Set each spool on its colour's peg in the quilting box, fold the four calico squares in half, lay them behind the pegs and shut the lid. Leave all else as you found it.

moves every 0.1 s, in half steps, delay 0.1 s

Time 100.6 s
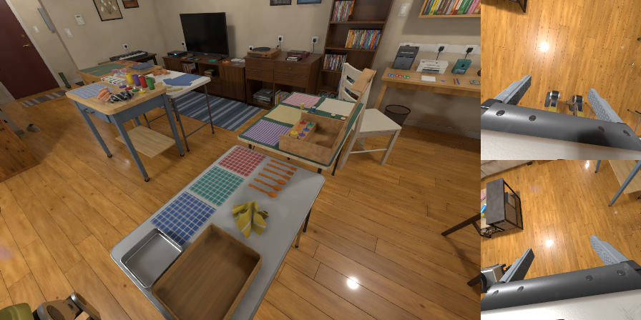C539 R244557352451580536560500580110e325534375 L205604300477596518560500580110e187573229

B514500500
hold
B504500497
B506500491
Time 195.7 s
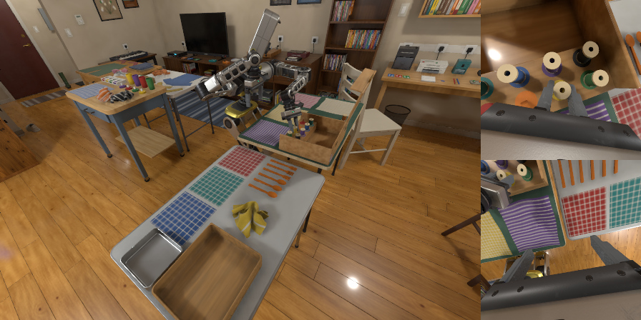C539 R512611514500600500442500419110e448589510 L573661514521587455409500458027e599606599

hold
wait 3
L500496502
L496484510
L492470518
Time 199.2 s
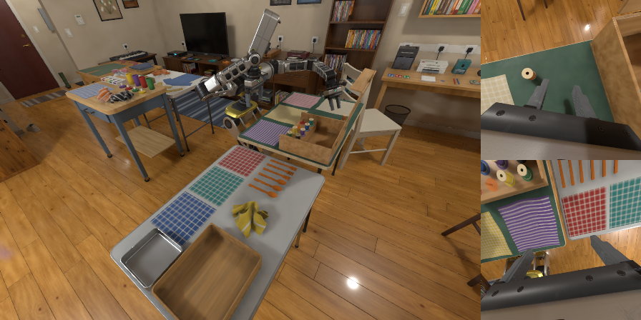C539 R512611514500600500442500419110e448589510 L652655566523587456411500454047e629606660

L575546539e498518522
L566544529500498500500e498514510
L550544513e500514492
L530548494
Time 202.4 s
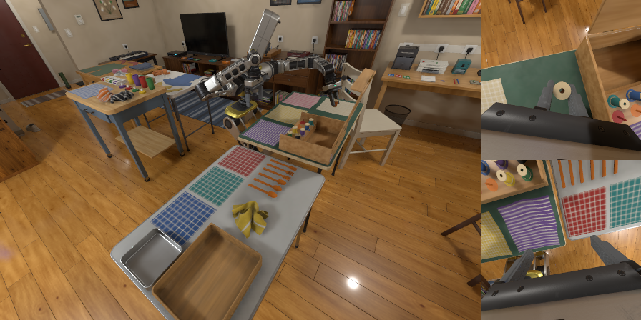C539 R512611514500600500442500419110e448589510 L641642555525586456412500452027e628600652

L411500459500498502500e489484448
L411500459500498502500
L411502459500498500500
L411500459500498500500
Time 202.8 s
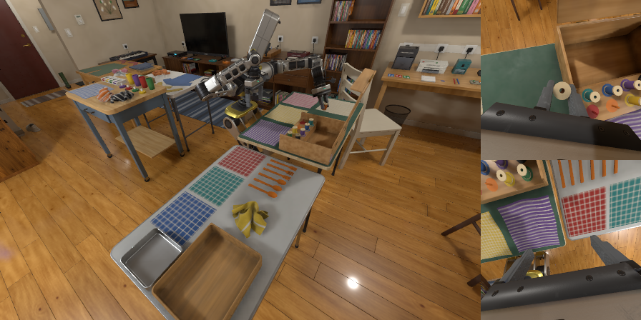C539 R512611514500600500442500419110e448589510 L621642546525587457413500450027e626597641

L413500459500496500500
L411500459
L413500459500498500500e465490431
L415500461498498500500e463486437
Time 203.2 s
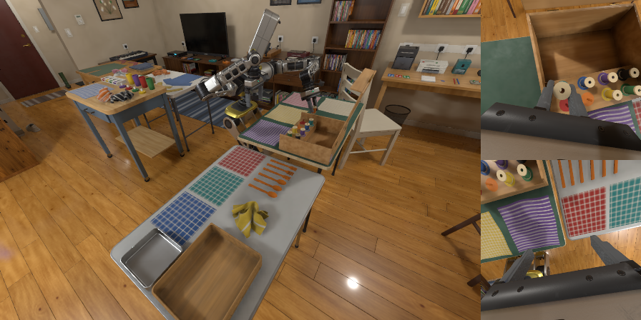C539 R512611514500600500442500419110e448589510 L602642537526587457415500448027e621596627

L423506465498498500500
L432514471500498500500
L450524477
L464534483
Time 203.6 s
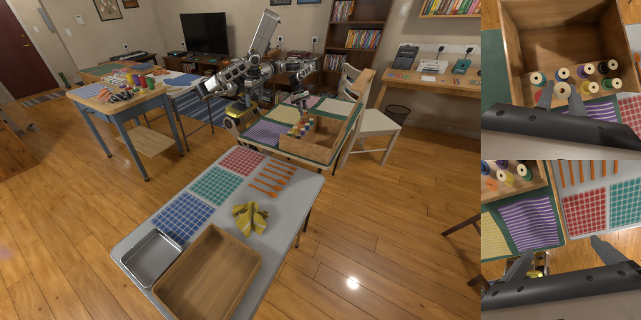C539 R512611514500600500442500419110e448589510 L588643530527586457415500447027e613595614

L478540490
L486534494
L492520498
hold
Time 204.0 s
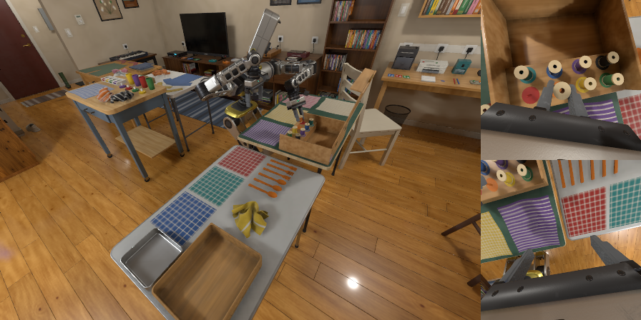C539 R512611514500600500442500419110e448589510 L582651528527586458416500446027e610599610

hold
L500500500
L500502500
L500506500
L502510500500498500500
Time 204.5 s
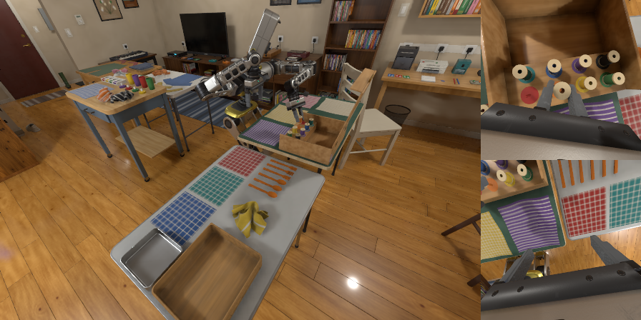C539 R512611514500600500442500419110e448589510 L582652528527586458415500447027e609599609

L502510502
L500510502
L500512500
L500514500
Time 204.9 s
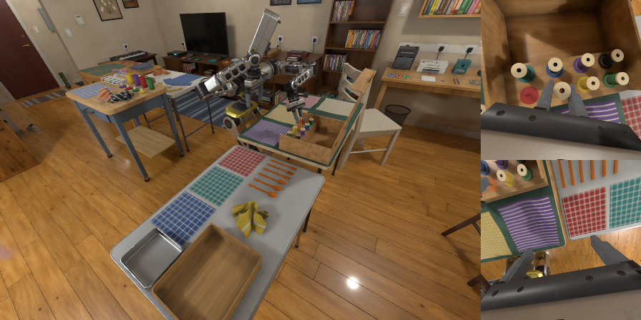C539 R512611514500600500442500419110e448589510 L582654528527586458416500446027e610600609

L500512500
L500510500
L500512500
L500512500
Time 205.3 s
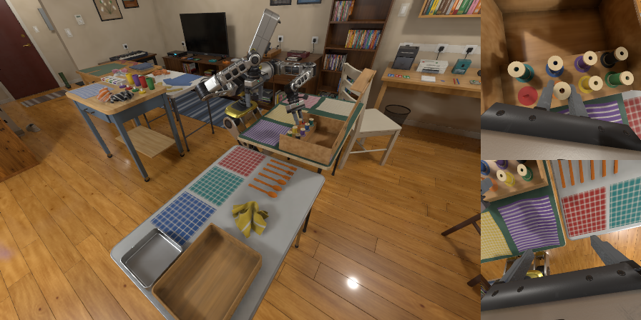C539 R512611514500600500442500419110e448589510 L583657528527586458416500446027e610602609

L500512500e500500500
L500512500
L500510500
L500512500
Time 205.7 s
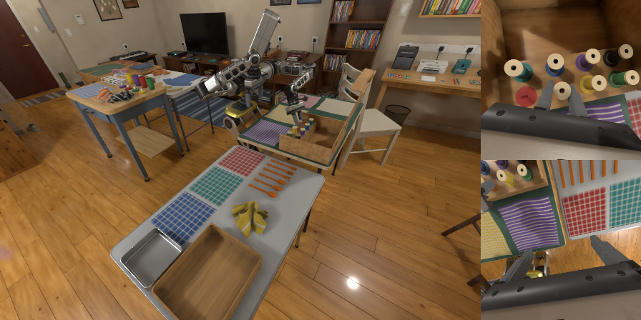C539 R512611514500600500442500419110e448589510 L583659528527586458416500446027e610602609

L500512500
L500512500
hold
hold
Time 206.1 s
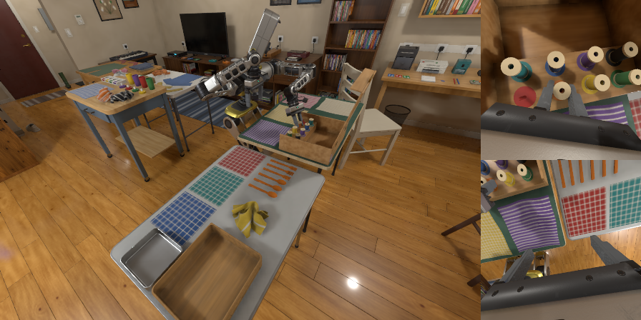C539 R512611514500600500442500419110e448589510 L583661528527586458416500446027e609604609

L500500500
hold
hold
hold
L500500500500500500511
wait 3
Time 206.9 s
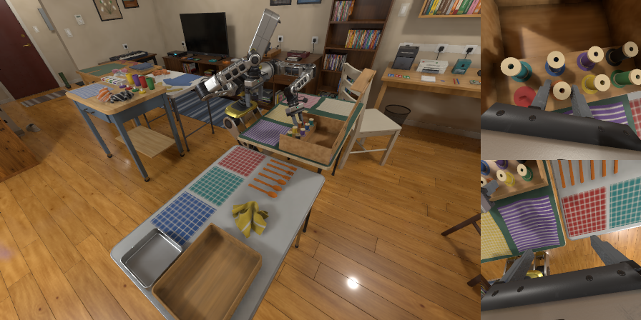C539 R512611514500600500442500419110e448589510 L583661528527586458416500446038e610604609

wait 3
L496490506
L492476514
L490464520
L490456524
L496448528
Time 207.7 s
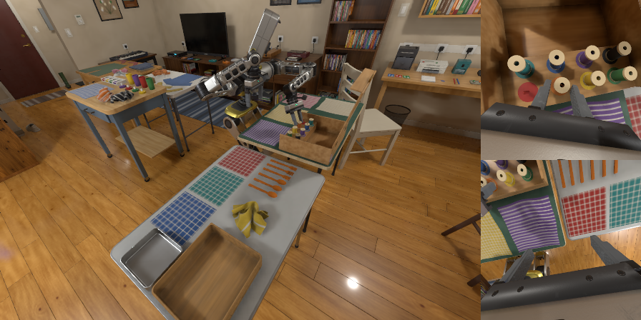C539 R512611514500600500442500419110e448589510 L581657530527586458416500446038e610601610

L503444534
L508458526
L504482512
hold
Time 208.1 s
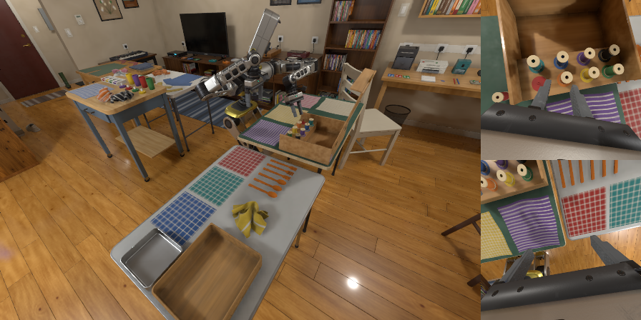C539 R512611514500600500442500419110e448589510 L581646537527586458416500446038e613596614

hold
L514500524500508500508e520496528
L529498550500516500500e539494561
L543494569500522500500e551496589
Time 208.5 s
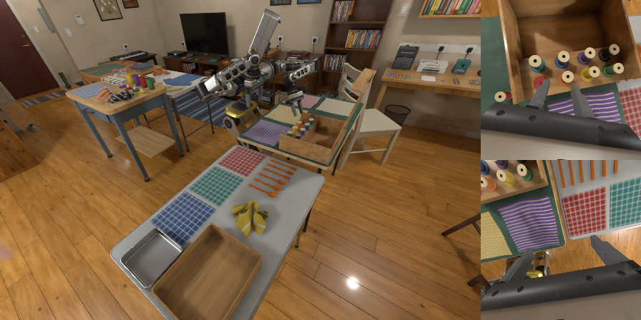C539 R512611513500600500442500419110e448589510 L582646538527586457415500448046e615595617

L545494577500526500500
L549494583500526500500
L549494585502526500500
L549496585502526500500
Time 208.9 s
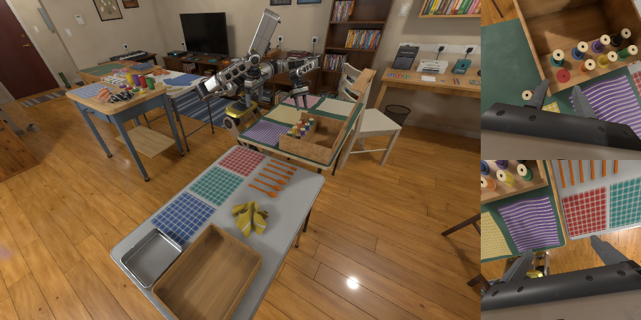C539 R512611514500600500442500419110e448589510 L592644554519586453407500464046e625596638

L547502583500526502500
L543524571500524502500
L537548555502520500500e497524582
L522574528
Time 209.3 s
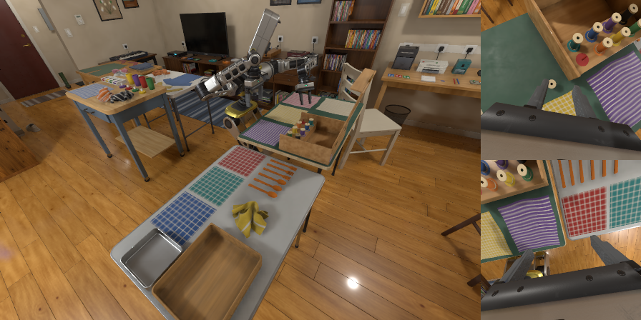C539 R512611514500600500442500419110e448589510 L602646572509586450402500482046e628601664

L510586504500504500500
L502580490
L502566486
L502556480
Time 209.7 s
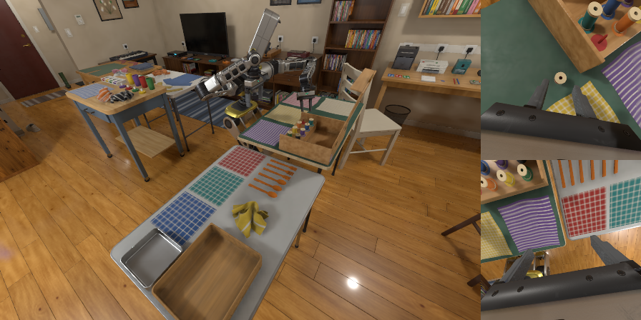C539 R512611514500600500442500419110e448589510 L605662574506586450401500487046e628608668

L504550476
L504544476
L502534480
L502518488
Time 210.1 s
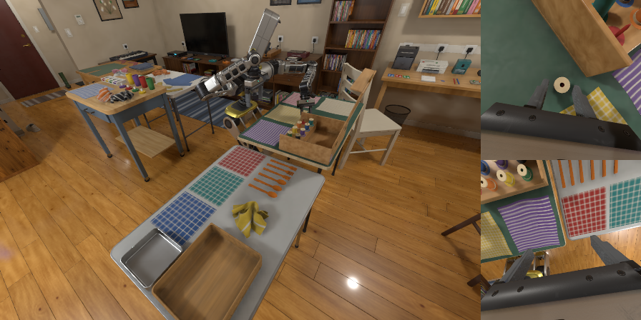C539 R512611514500600500442500419110e448589510 L605673570506587450401500487046e628614663

L500506496
hold
L500500500500500500460
L500500500500500500460
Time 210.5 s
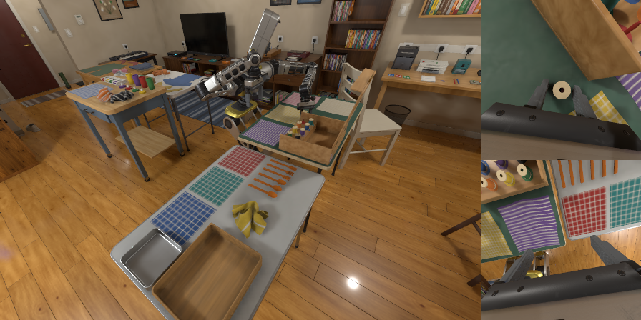C539 R512611514500600500442500419110e448589510 L605676568506586450401500487046e628615661

L500500500500500500460
L500500500500500500490
L500500500500500498490
L500500500500500498490
